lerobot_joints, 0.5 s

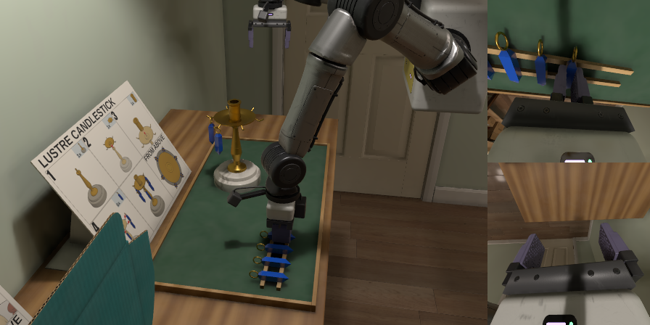R joints 100 17 -79 94 -80 101 -20, 494 -3 287, 2 3 -100, 99 15 3, 94. L joints -43 140 -26 104 -19 23 -28, 379 563 36, 0 0 -100, 0 -100 0, 12. Torso joints 384. Base. Camera 286 1350 676, 18 -84 -50, -98 -20 -3
{"right_j1.pos": 100.2, "right_j2.pos": 16.9, "right_j3.pos": -79.4, "right_j4.pos": 94.0, "right_j5.pos": -80.1, "right_j6.pos": 100.5, "right_j7.pos": -19.7, "right_grip.pos": 100, "left_j1.pos": -42.6, "left_j2.pos": 140.2, "left_j3.pos": -26.0, "left_j4.pos": 103.5, "left_j5.pos": -19.0, "left_j6.pos": 22.6, "left_j7.pos": -28.3, "left_grip.pos": 13, "t1.pos": 384.1, "forward.pos": 0.0, "left.pos": 0.0, "turn_left.pos": 0.0}

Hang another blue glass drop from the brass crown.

{"right_j1.pos": 100.3, "right_j2.pos": 16.8, "right_j3.pos": -79.3, "right_j4.pos": 93.9, "right_j5.pos": -80.0, "right_j6.pos": 100.6, "right_j7.pos": -19.7, "right_grip.pos": 100, "left_j1.pos": -28.9, "left_j2.pos": 135.7, "left_j3.pos": -30.2, "left_j4.pos": 110.4, "left_j5.pos": -26.3, "left_j6.pos": 13.9, "left_j7.pos": -28.0, "left_grip.pos": 0, "t1.pos": 383.2, "forward.pos": -0.2, "left.pos": 0.0, "turn_left.pos": 0.0}
